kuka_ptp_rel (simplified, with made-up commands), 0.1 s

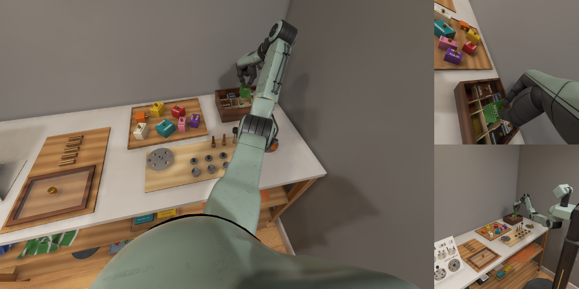R joints 39 68 57 31 -100 -59, 738 -389 186, 9 -15 -99, 87 49 0, 0, tips 19 41 148, 22 67 150, 8 52 79, -13 45 75. Torso joints 471. Base. Head -19 52. Camera 102 -25 624, 59 -20 -78, -33 -95 0

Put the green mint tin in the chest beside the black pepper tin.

PTP_REL {A1 1.55, A2 2.13, A3 -5.13, A4 0.70, A5 1.21, A6 -3.58}
